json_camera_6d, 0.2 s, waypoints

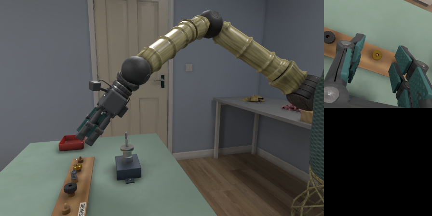R -217 73 601, -61 79 -5, -33 -19 93, 50. Camera 313, 0 -98 -19
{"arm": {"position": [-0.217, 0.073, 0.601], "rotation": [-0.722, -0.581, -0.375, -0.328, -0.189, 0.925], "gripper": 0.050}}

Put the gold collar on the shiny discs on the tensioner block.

{"arm": {"position": [-0.248, 0.104, 0.604], "rotation": [-0.723, -0.591, -0.358, -0.303, -0.193, 0.933], "gripper": 0.042}}
